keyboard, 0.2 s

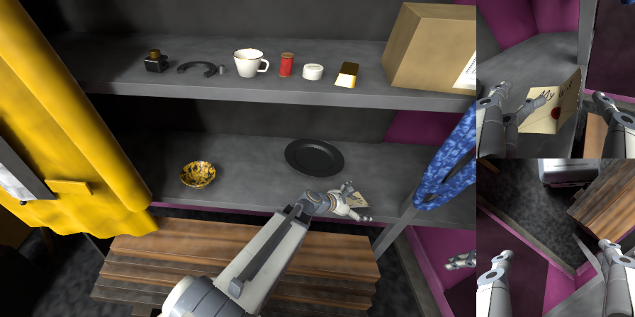R 556 566 198, 0 100 0, -63 0 78, 126, tips 0 -75 146, 12 74 147, -12 74 147. L 433 695 534, 88 37 30, 25 18 -95, 97, tips 0 66 146, 12 -74 146, -12 -22 146. Camera 1415, 0 67 74, 100 0 0

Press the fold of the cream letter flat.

L> a2 f6 w7
